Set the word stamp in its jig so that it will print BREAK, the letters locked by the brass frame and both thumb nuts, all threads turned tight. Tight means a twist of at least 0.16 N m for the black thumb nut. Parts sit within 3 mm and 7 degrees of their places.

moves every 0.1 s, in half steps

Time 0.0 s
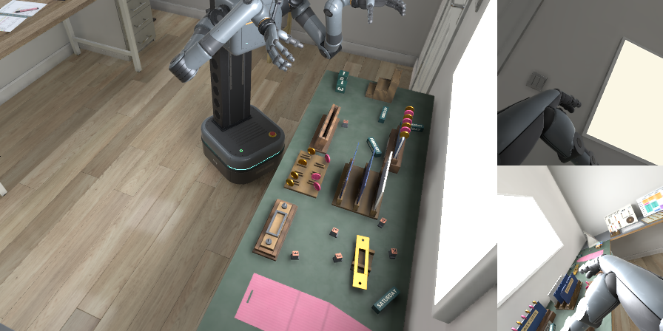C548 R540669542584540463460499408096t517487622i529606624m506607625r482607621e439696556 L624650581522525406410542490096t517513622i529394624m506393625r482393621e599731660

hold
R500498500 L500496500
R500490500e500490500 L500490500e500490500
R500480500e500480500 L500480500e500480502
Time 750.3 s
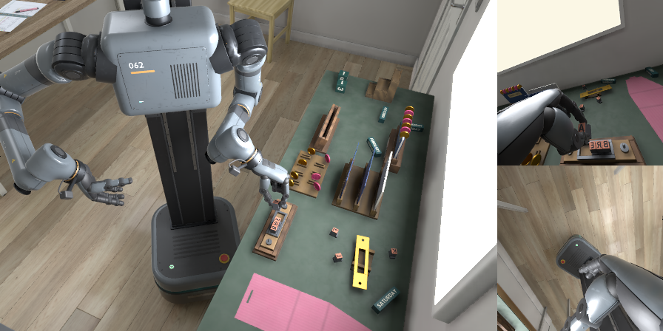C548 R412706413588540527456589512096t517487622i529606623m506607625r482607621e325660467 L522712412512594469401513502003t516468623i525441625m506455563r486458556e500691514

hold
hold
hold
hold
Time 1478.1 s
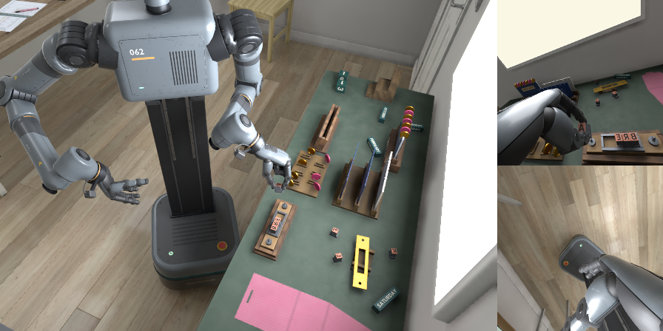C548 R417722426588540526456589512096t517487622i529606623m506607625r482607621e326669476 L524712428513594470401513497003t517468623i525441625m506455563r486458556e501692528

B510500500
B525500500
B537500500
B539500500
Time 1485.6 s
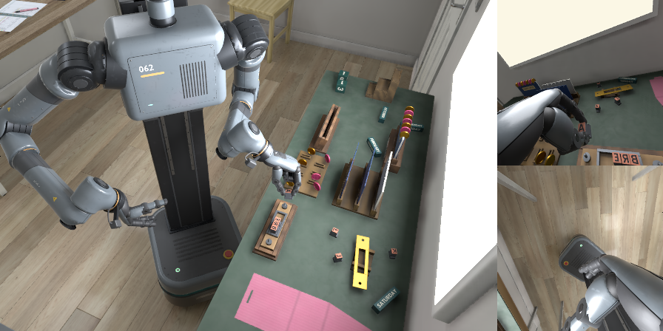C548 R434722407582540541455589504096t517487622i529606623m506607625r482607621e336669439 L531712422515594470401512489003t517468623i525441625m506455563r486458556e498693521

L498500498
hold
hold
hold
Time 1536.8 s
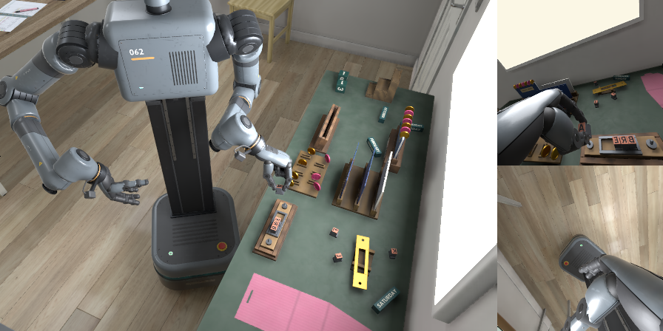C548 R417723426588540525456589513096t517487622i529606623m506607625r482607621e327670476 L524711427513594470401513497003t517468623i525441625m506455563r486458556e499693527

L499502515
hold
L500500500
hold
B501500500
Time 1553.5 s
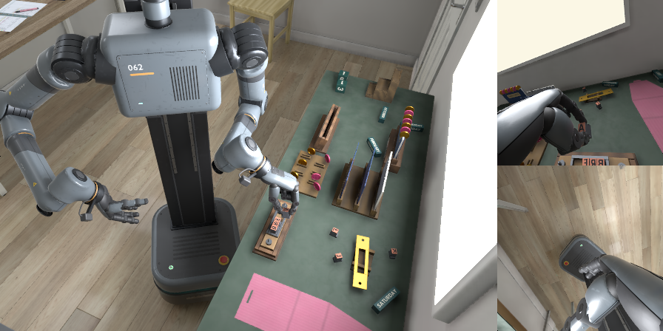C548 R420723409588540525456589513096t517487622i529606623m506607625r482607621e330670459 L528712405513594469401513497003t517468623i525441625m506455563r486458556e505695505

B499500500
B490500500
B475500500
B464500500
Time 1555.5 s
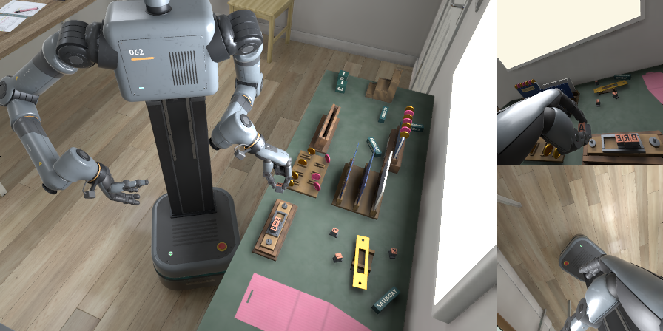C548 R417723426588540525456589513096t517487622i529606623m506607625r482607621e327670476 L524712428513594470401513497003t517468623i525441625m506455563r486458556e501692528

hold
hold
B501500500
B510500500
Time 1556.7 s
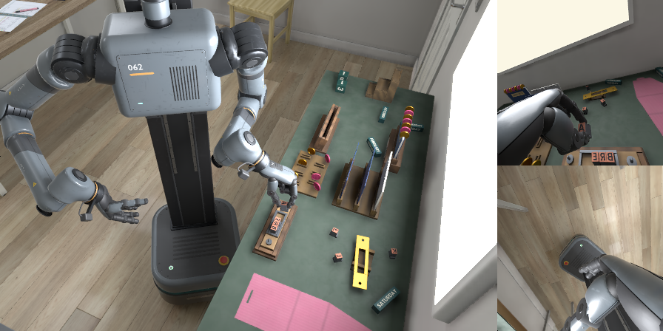C548 R420723409588540525456589513096t517487622i529606623m506607625r482607621e330670459 L527711411513594470401513497003t517468623i525441625m506455563r486458556e504692511

hold
hold
hold
hold
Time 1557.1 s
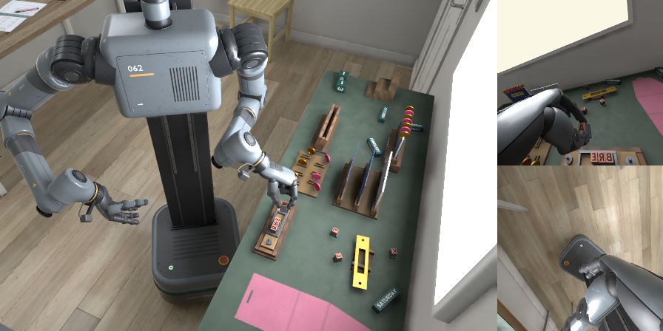C548 R420723408588540525456589513096t517487622i529606623m506607625r482607621e330670459 L527712410513595470401513497003t517468623i525441625m506455563r486458556e504692511

hold
hold
L488498491500504500500
L474498483500510500500
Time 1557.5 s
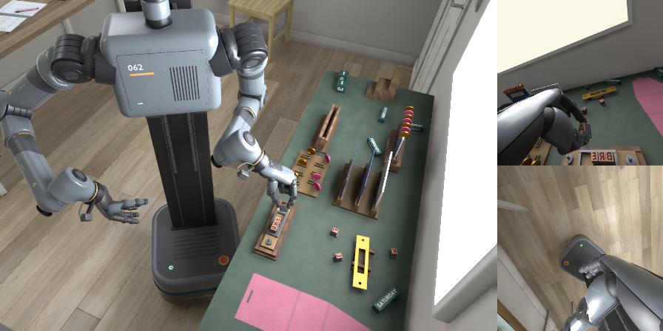C548 R420723408588540525456589513096t517487622i529606623m506607625r482607621e330670459 L526712410513595470401513499003t517468623i525441625m506455563r486458556e504692510

L469500482498512500500
L472502484498510500500
L484502491
L495500497500502502500
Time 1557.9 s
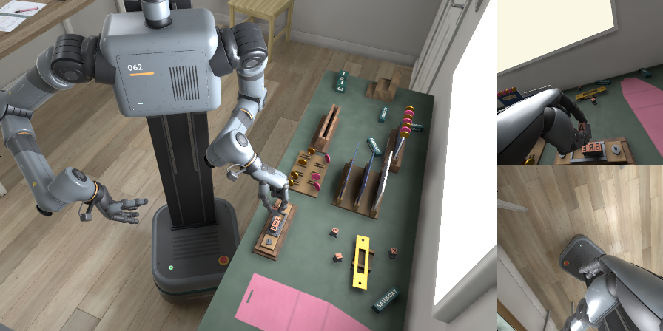C548 R420723409588540525456589513096t517487622i529606623m506607625r482607621e330670459 L521712407511594468401513505003t517468623i525441625m506455563r486458556e504693509

L500500500
hold
B500500501
B500500511
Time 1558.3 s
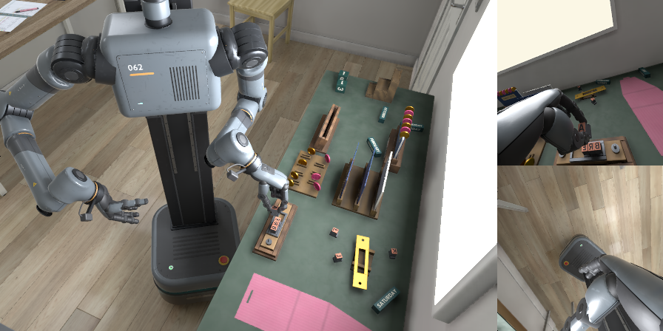C548 R420723408588540525456589513096t517487622i529606623m506607625r482607621e330670459 L521712407510594469401512505003t517468623i525441625m506455563r486458556e504693509

B500500529
R502500500 B500500546
B500500553
L502500502 B500500547
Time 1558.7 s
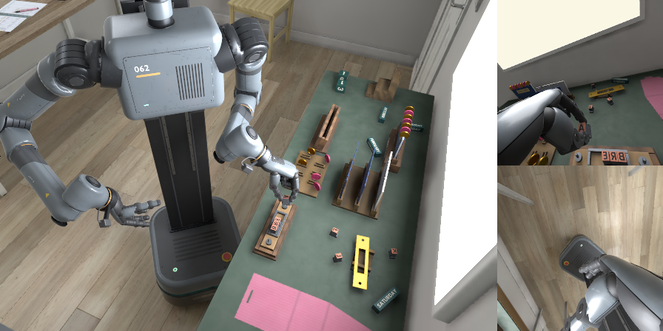C548 R431723406584540537455589507096t517487622i529606623m506607625r482607621e333670446 L530712418514594470401512492003t517468623i525441625m506455563r486458556e500693516

B500500532
hold
L498498498
hold
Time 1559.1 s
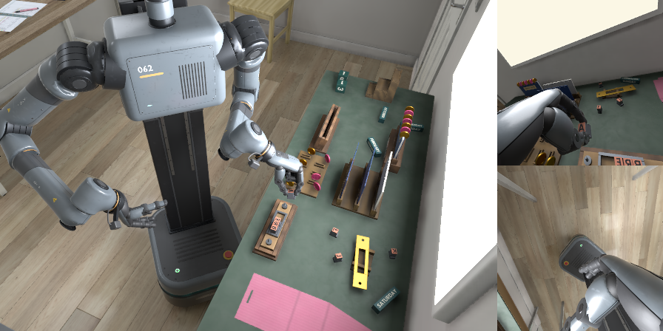C548 R434723406583540540455589505096t517487622i529606623m506607625r482607621e336670439 L533712422515594471401512488003t517468623i525441625m506455563r486458556e498693519

hold
hold
hold
hold
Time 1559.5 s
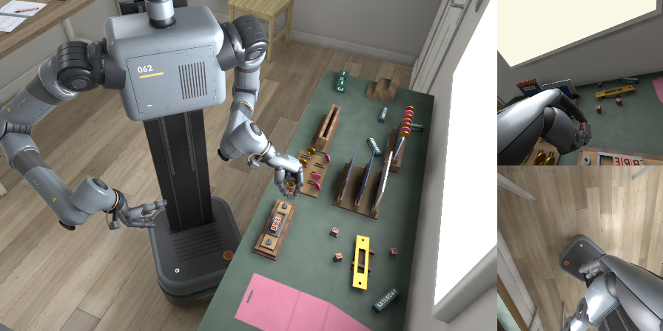C548 R434723406583540540455589505096t517487622i529606623m506607625r482607621e336670440 L533712421515594471401512488003t517468623i525441625m506455563r486458556e498693519

L504498509500498500500
L507496521502494500500
L510498526500494500500
L510504524500494498500
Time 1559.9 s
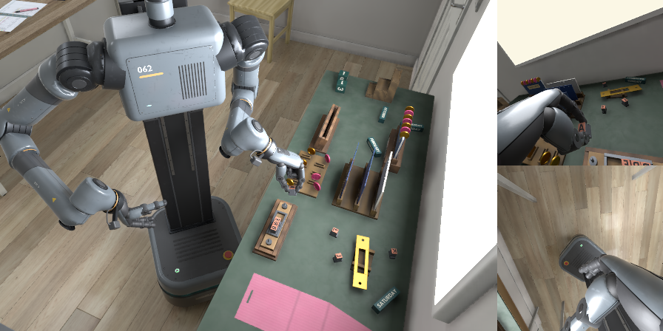C548 R434723406583540540455589505096t517487622i529606623m506607625r482607621e336670440 L534711426516594472402512485003t517468623i525441625m506455563r486458556e498692522

L506504515
hold
hold
hold
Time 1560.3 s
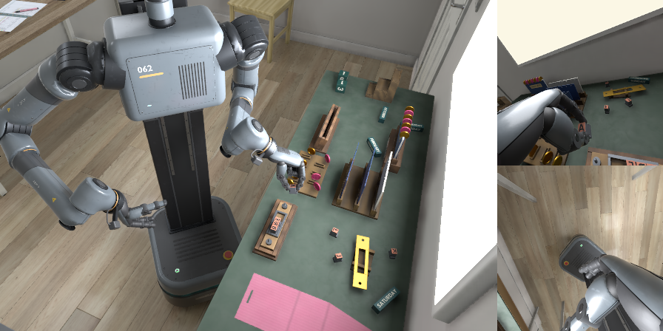C548 R434723406583540540455589505096t517487622i529606623m506607625r482607621e336670440 L535712427517594472402513484003t517468623i525441625m506455563r486458556e497691524

B500500495
B500500480
B500500462
R498500500 L498498498 B500500449
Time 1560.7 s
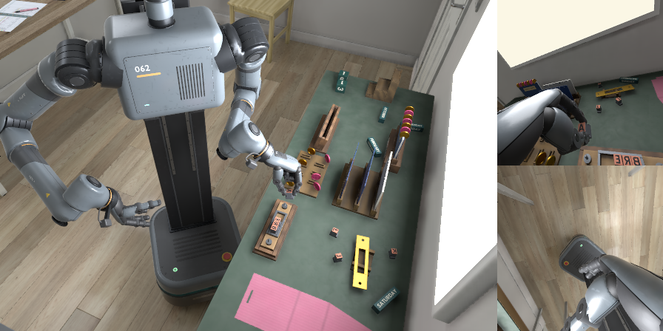C548 R428723407585540533455589508096t517487622i529606623m506607625r482607621e333670446 L530712420515594471401513491003t517468623i525441625m506455563r486458556e499691520

B500500449
R498500500 B500500459
B500500479
hold
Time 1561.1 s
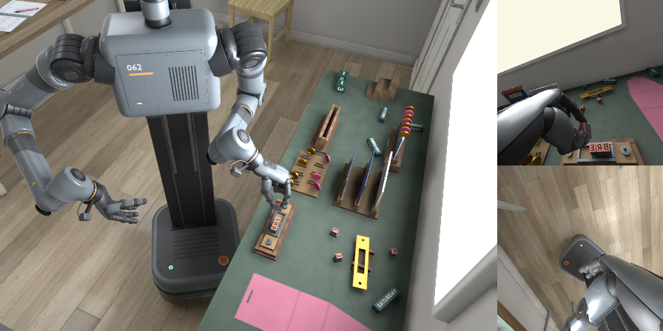C548 R419723409589540524457589513096t517487622i529606623m506607625r482607621e329670460 L523712411512594469401513501003t517468623i525441625m506455563r486458556e503691512

R504500499 L504502501
L502500502
hold
hold
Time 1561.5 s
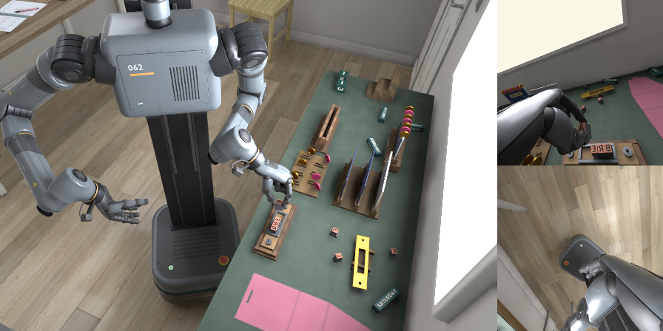C548 R420723408588540525456589513096t517487622i529606623m506607625r482607621e330670459 L524712412512594469401513501003t517468623i525441625m506455563r486458556e503691513

hold
hold
L506498488
L511498477500498502500
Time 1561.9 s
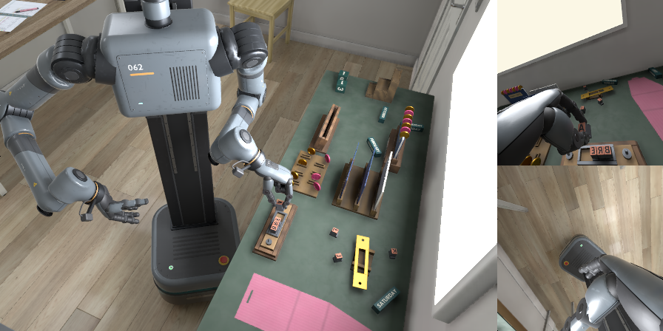C548 R420723409588540525456589513096t517487622i529606623m506607625r482607621e330670459 L524711410512594469401513501003t517468623i525441625m506455563r486458556e503691512

L514500472500496502500
L512502473498496500500
L509502484
hold
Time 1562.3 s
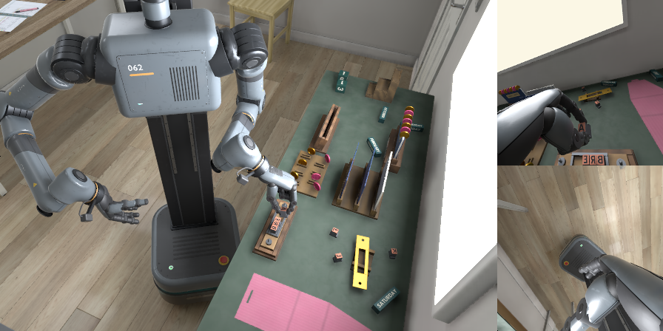C548 R420723408588540525456589513096t517487622i529606623m506607625r482607621e330670459 L527712405513594469401513498003t517468623i525441625m506455563r486458556e503694506

hold
hold
B499500500
B490500500
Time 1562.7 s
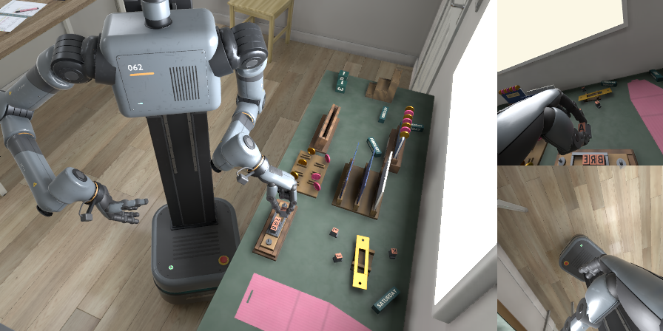C548 R420723409588540525456589513096t517487622i529606623m506607625r482607621e330670459 L527712406513594469401513498003t517468623i525441625m506455563r486458556e503694506

B475500500
B463500500
B461500500
B470500500
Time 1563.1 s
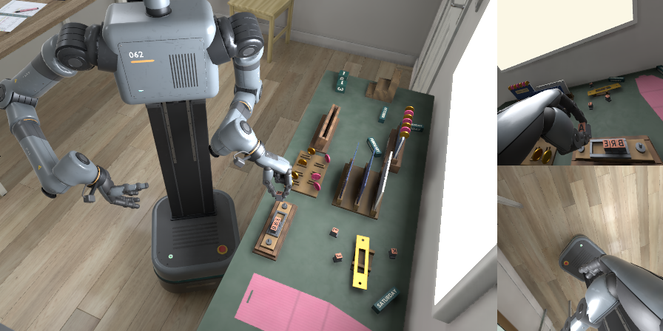C548 R417723425588540525456589512096t517487622i529606623m506607625r482607621e327670472 L524711422513594468401513498003t517468623i525441625m506455563r486458556e500694520

B486500500
hold
hold
hold
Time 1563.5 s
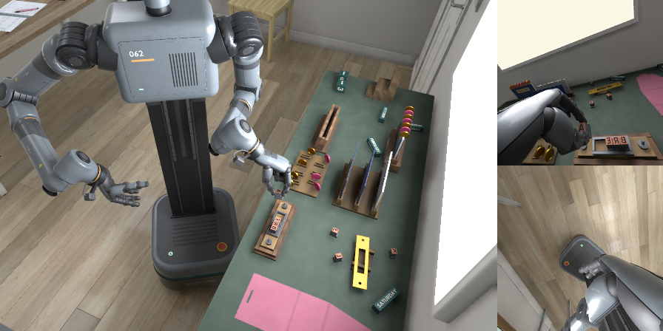C548 R418723424588540525456589513096t517487622i529606623m506607625r482607621e327670476 L524712422513594469401513498003t517468623i525441625m506455563r486458556e500694523

hold
hold
hold
hold
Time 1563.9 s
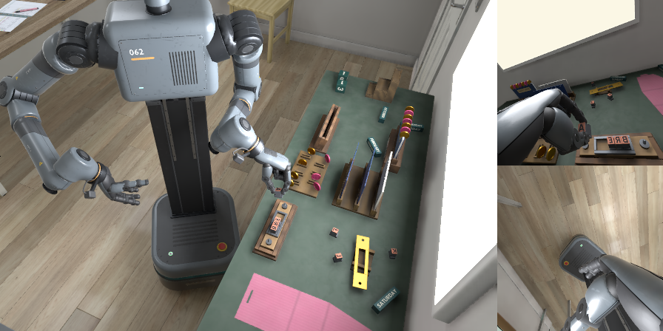C548 R417723426588540525456589513096t517487622i529606623m506607625r482607621e327670476 L524712423513594469401513498003t517468623i525441625m506455563r486458556e500694523

hold
hold
L499496513
L501496522502498500500
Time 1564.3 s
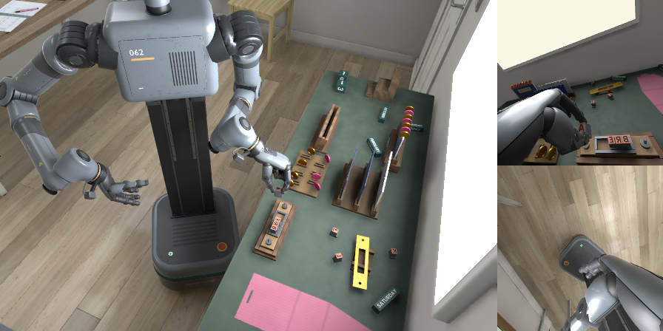C548 R417723426588540525456589513096t517487622i529606623m506607625r482607621e327670476 L524711424513594469401513498003t517468623i525441625m506455563r486458556e500694524

L500500527
L500502525
L500502516500500498500
hold
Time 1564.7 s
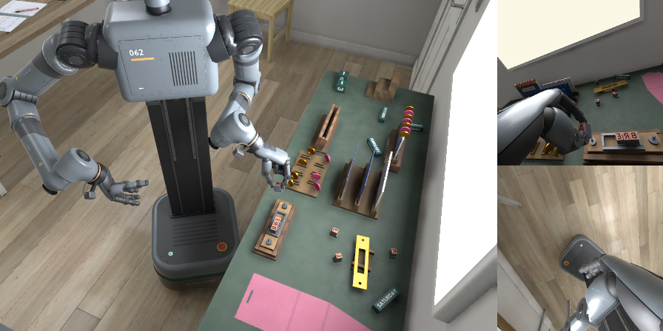C548 R417723426588540525456589513096t517487622i529606623m506607625r482607621e327670476 L524712429514594469401514498003t517468623i525441625m506455563r486458556e499691529

hold
hold
hold
B501500500
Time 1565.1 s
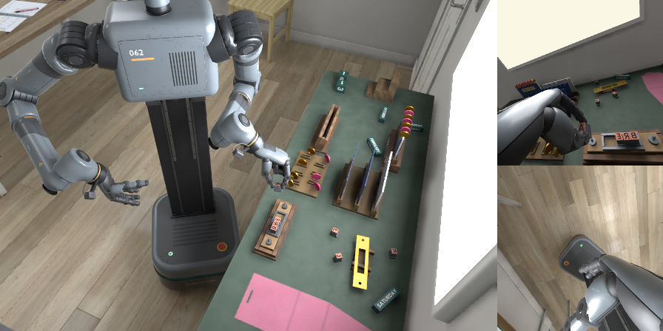C548 R417723426588540525456589513096t517487622i529606623m506607625r482607621e327670476 L524712428514594469401514498003t517468623i525441625m506455563r486458556e499691529

B510500500
B525500500
B536500500
B539500500
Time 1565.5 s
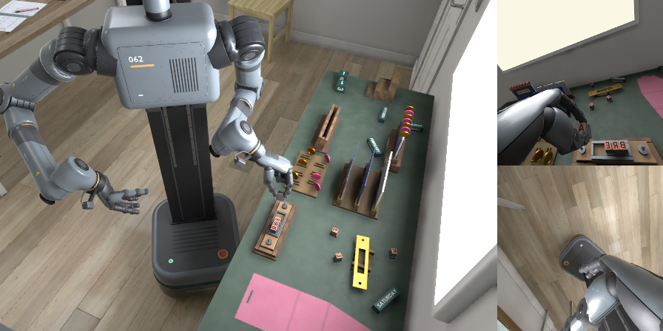C548 R419723414588540525456589513096t517487622i529606623m506607625r482607621e328670467 L525712417514594469401514498003t517468623i525441625m506455563r486458556e501691520

B531500500
B515500500
hold
hold
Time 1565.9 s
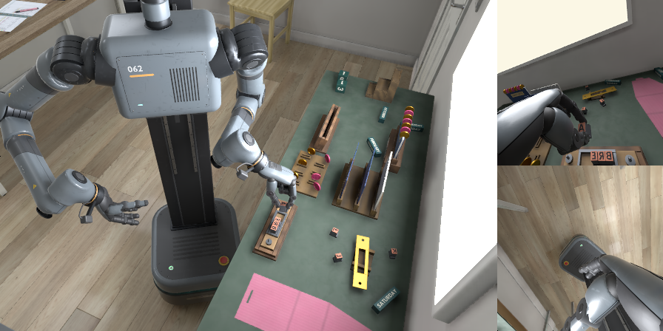C548 R420723408588540525456589513096t517487622i529606623m506607625r482607621e330670458 L527712411514594470401514498003t517468623i525441625m506455563r486458556e502691512

hold
hold
hold
hold
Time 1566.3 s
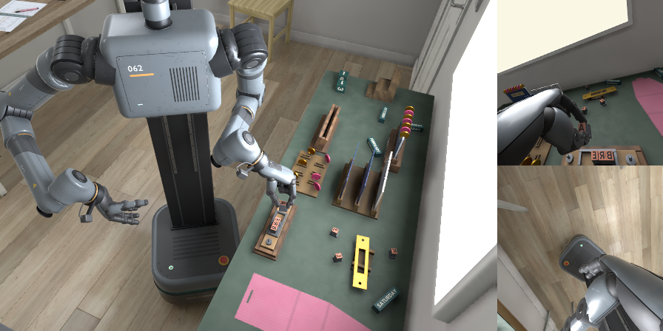C548 R420723408588540525456589513096t517487622i529606623m506607625r482607621e330670459 L527712411514594470401514498003t517468623i525441625m506455563r486458556e502691512

hold
L503496493
L505496478500500502500
L506500472e509514469
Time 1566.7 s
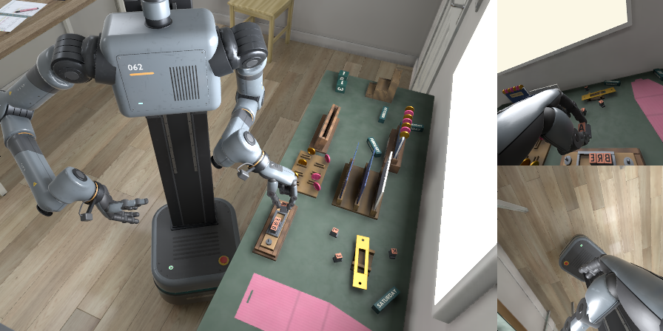C548 R420723408588540525456589513096t517487622i529606623m506607625r482607621e330670459 L527711408513594470401513498003t517468623i525441625m506455563r486458556e502693509

L506502474500498500500e518512473
L505502487e512506483
L502500498
hold
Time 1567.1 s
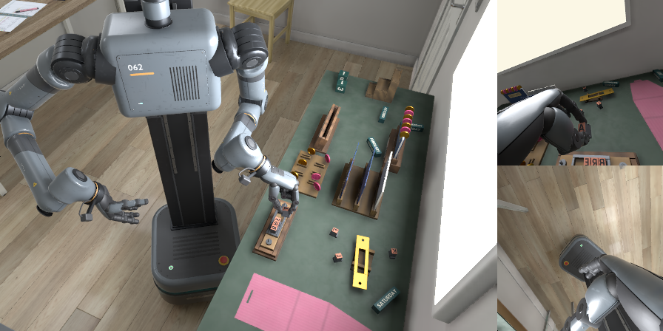C548 R420723408588540525456589513096t517487622i529606623m506607625r482607621e330670459 L528711406514594470401513497003t517468623i525441625m506455563r486458556e505694505

hold
B499500500
B490500500
B475500500
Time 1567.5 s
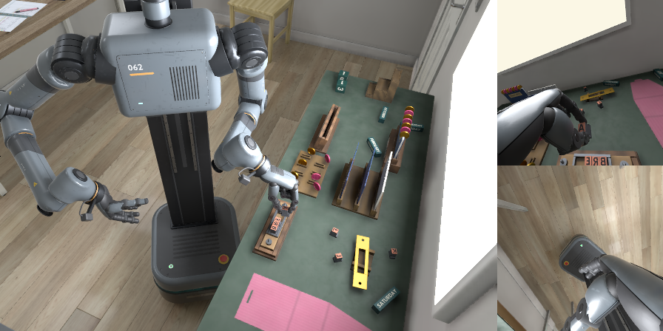C548 R420723410588540525456589513096t517487622i529606623m506607625r482607621e329670460 L528712407513594470401513497003t517468623i525441625m506455563r486458556e504694507

B463500500
B461500500
B470500500
B485500500
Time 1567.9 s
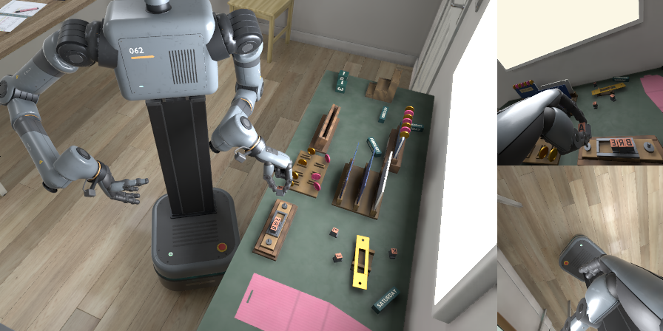C548 R417722428588540524457589512096t517487622i529606623m506607625r482607621e327670475 L525711425514594469401513497003t517468623i525441625m506455563r486458556e502694522

L503506485
hold
L501502496500500500500
hold
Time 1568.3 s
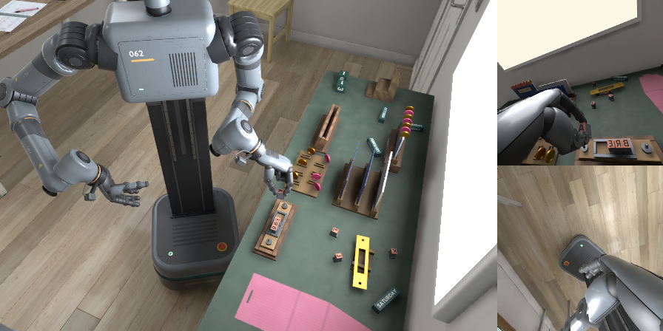C548 R417723425588540525456589513096t517487622i529606623m506607625r482607621e327670476 L525712422514594469401513497003t517468623i525441625m506455563r486458556e502694523

hold
hold
hold
L499500506
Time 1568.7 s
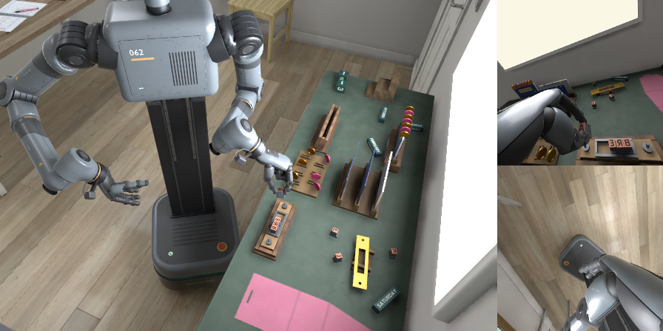C548 R417723425588540525456589513096t517487622i529606623m506607625r482607621e327670476 L525712423514594469401513497003t517468623i525441625m506455563r486458556e502694523

L499496521502500502500
L496498528
L495504524500500498500
L499504513
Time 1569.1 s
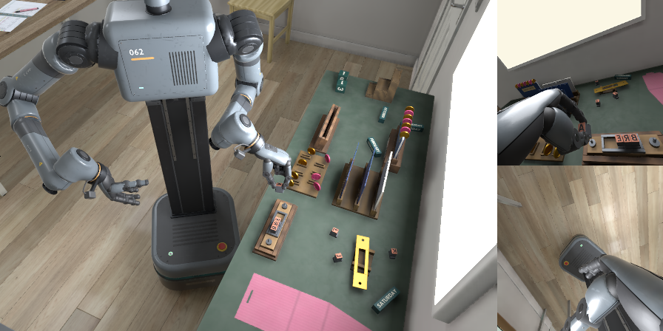C548 R417723426588540525456589513096t517487622i529606623m506607625r482607621e327670476 L524712428514594470401513497003t517468623i525441625m506455563r486458556e501692528

hold
hold
hold
B501500500
B510500500
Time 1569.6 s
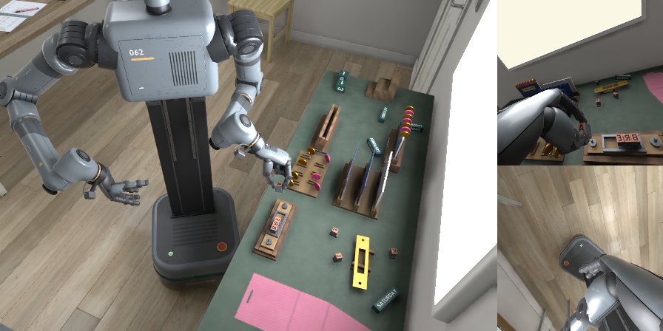C548 R417723426588540525456589513096t517487622i529606623m506607625r482607621e327670476 L524712428514594470401514497003t517468623i525441625m506455563r486458556e501691528

B525500500
B536500500
L501504487 B539500500
B531500500
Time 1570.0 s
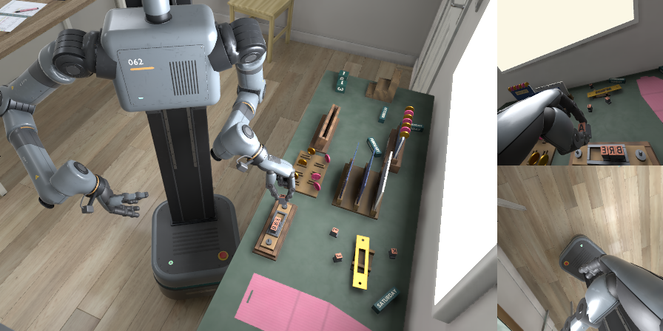C548 R420723412588540525456589513096t517487622i529606623m506607625r482607621e329670463 L527712414514594470401513497003t517468623i525441625m506455563r486458556e504691515

B515500500
hold
hold
hold
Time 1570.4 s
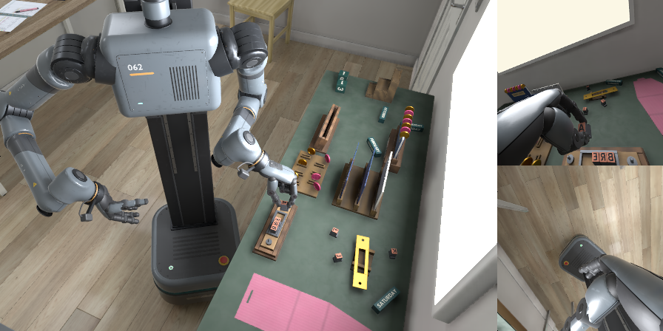C548 R420723409588540525456589513096t517487622i529606623m506607625r482607621e330670459 L527711412514594469401514497003t517468623i525441625m506455563r486458556e504691511

hold
hold
hold
hold
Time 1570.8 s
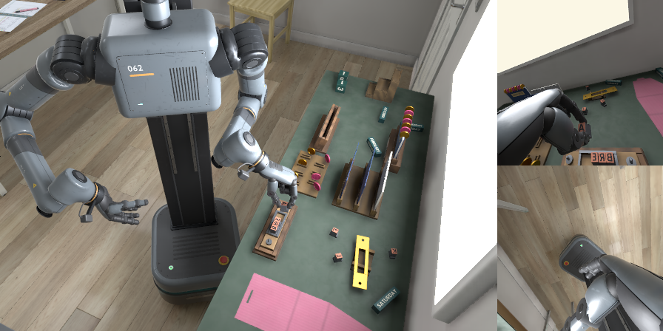C548 R420723408588540525456589513096t517487622i529606623m506607625r482607621e330670459 L527712410514594470401513497003t517468623i525441625m506455563r486458556e504691511

L487496497500504500500
L476496485500510502500
L471500480500512502500
L471504482498510500500
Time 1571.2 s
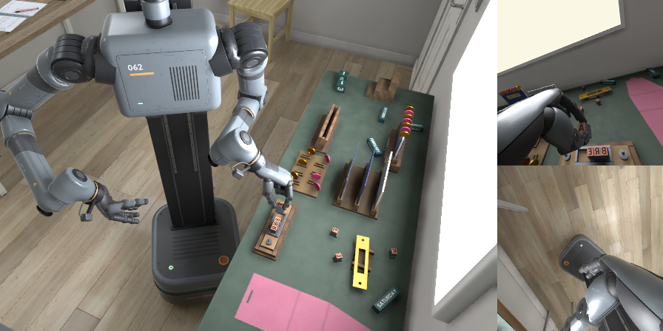C548 R420723408588540525456589513096t517487622i529606623m506607625r482607621e330670459 L523711408511594469401513503003t517468623i525441625m506455563r486458556e504692510

L482502492498506500500
hold
hold
hold
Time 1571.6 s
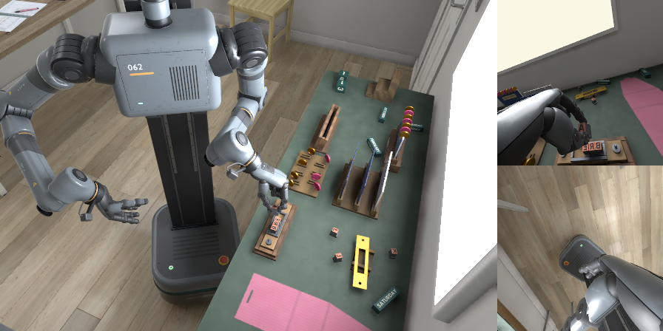C548 R420723409588540525456589513096t517487622i529606623m506607625r482607621e330670459 L520712407510594468401513505003t517468623i525441625m506455563r486458556e504692509

B500500501
B500500511
B500500529
R502500500 L502500502 B500500547
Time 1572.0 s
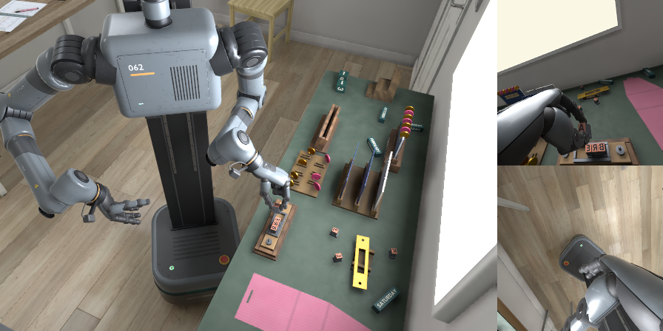C548 R423723408587540528456589511096t517487622i529606623m506607625r482607621e331670455 L523711410512594469401513502003t517468623i525441625m506455563r486458556e503692512

B500500553
B500500547
B500500532
hold
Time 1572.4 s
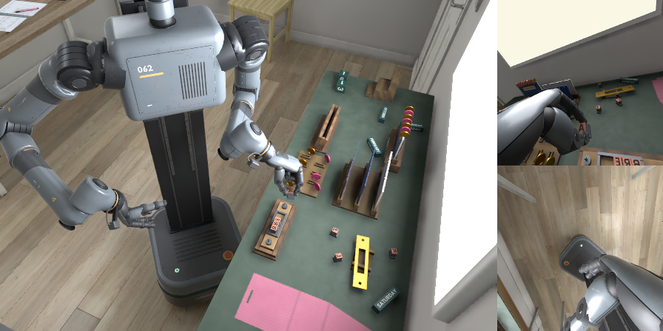C548 R434723406583540540455589505096t517487622i529606623m506607625r482607621e336670439 L533712423516594470402512488003t517468623i525441625m506455563r486458556e498692520

L496500499
L498500498
hold
R500500500
